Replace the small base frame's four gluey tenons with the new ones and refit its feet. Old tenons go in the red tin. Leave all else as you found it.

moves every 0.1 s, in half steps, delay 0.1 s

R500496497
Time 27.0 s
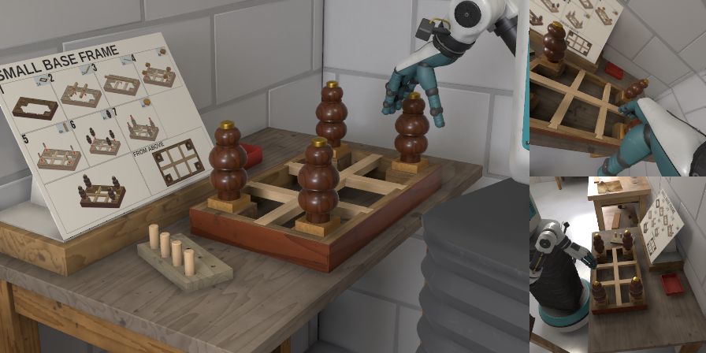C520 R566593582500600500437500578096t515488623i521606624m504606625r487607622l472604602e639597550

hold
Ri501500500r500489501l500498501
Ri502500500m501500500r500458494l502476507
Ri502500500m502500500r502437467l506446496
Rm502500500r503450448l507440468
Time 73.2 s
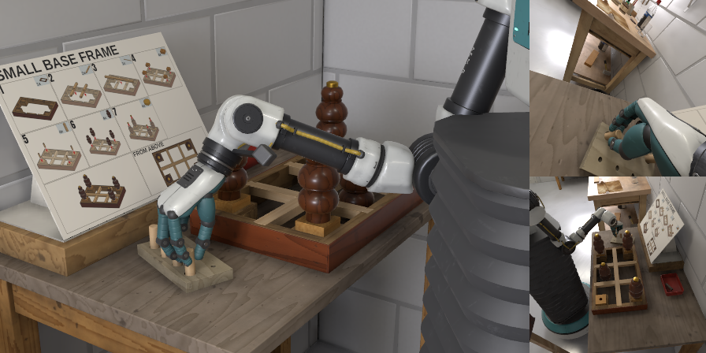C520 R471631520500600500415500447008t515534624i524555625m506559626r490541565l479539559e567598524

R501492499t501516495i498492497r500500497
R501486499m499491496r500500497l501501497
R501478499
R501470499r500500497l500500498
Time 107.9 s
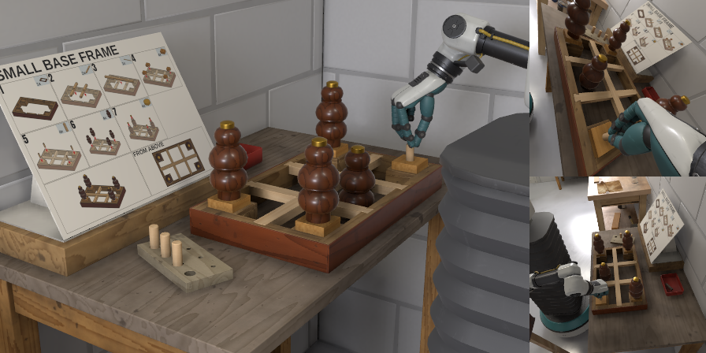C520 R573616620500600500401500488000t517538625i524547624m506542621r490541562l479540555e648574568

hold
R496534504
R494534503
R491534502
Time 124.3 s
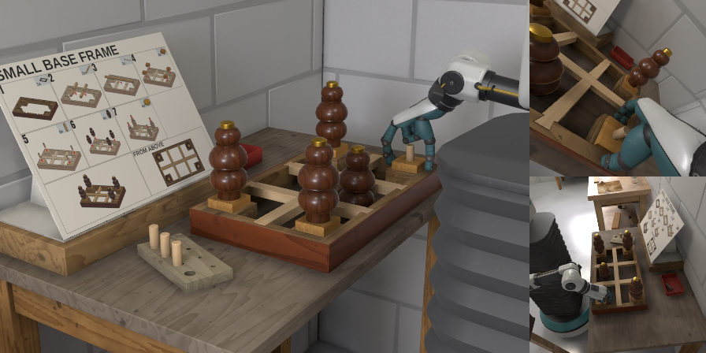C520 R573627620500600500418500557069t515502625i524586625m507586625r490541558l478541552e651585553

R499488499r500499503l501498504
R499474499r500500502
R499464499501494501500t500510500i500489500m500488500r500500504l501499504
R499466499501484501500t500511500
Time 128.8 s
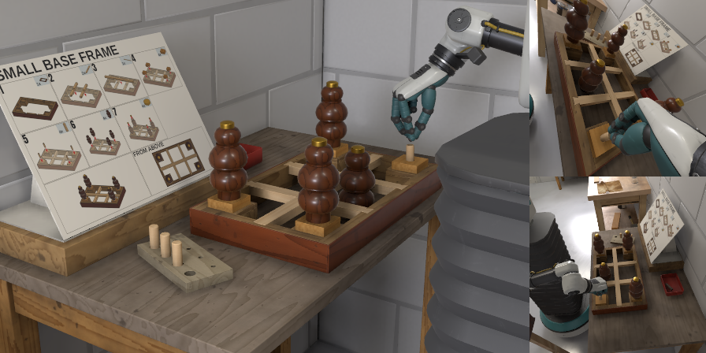C520 R574613620500600500401500488000t515542623i525550626m505550625r490541559l479540553e654569569

R499510499m501499500
R499510499r500500501l500500501
R499510499
R501510499
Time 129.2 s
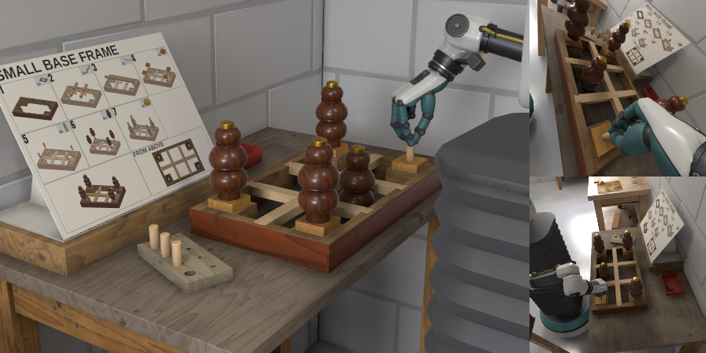C520 R574615620500600500401500488000t516542623i524551625m506549625r490541560l478540554e652571568

R501514499
R504518499t501507498i499496499m500498500
R504522499t501506499i499494499r500500501l501500501
R503526500l501499502
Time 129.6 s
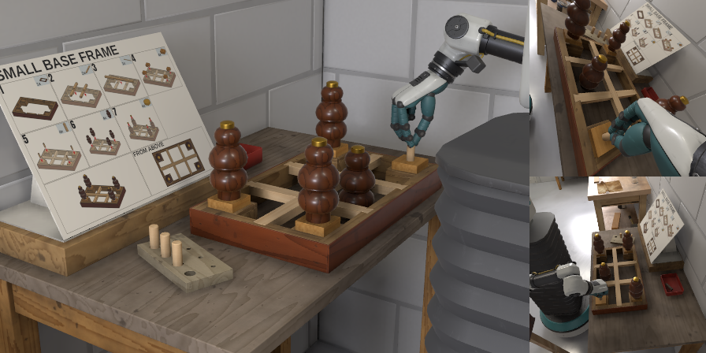C520 R574616620499600501401499488000t516541623i524550625m506548623r490541561l478540555e652572568

R503528500t500506499i498494498m500498500r500499502
Rt500507498
hold
Rt500509498i497494498m500497500
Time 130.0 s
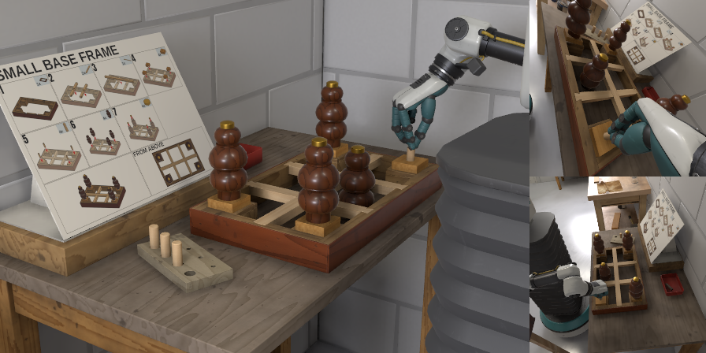C520 R574617620499600501401500488000t516542623i525549625m506547623r490540563l479539557e651572568

Rt500510497i497493497m500497499
R501522499
R501528499t500512496i497492497m499496499r500501499
R501532499t501513495m499496498l500501499
R501532501t501514494i497492496m499495498
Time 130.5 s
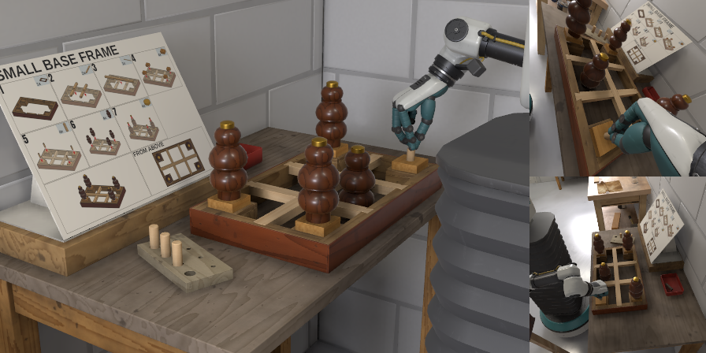C520 R574618620499600501401499488000t516542624i524548625m506546623r490541563l479539557e651573567

R503534503t501515494i497491496
R504536504t501516494i497489496m500495498
R506536503t502516493i496488495m500495497r500500499
R504536499t501517493m500494497
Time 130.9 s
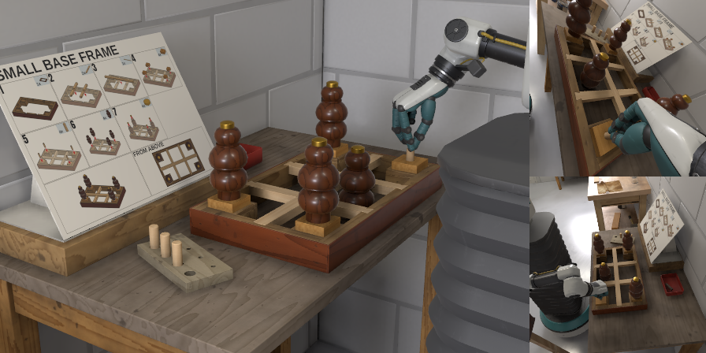C520 R574618621499600501401499488000t516543623i525550626m505546623r490541562l479540556e650573568

R503536497t501517493i495488495l500500499
R501536499t502518492m499493497
Rt501519491i495487494m498493496r500500499
R500538500t501521491
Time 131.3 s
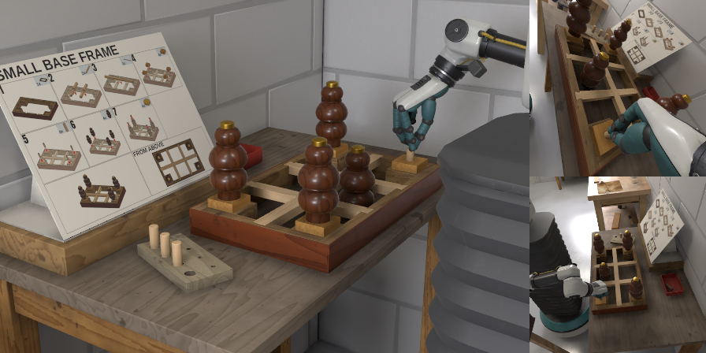C520 R574618621499600501401499488000t517544623i525549625m507545623r490541561l478540555e651573568

Rt501522490i494486494m498492496
R501536499m498492495
Rt502522489i493485493m498491495
Rt502521490m499492495r500500499l501500499
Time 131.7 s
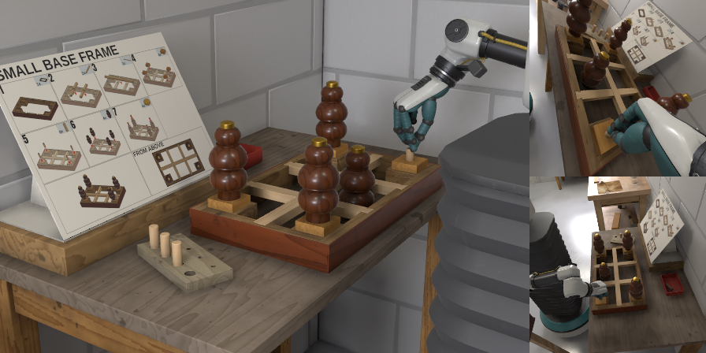C520 R575618621500600501401500488000t516547622i526548625m505544623r490541560l478540555e650573567

R497534500t502522489m499492495
Rt502523488i493484492
Rt503524487m498491494
R497528500i493483492
R496516498t503525486m498490494
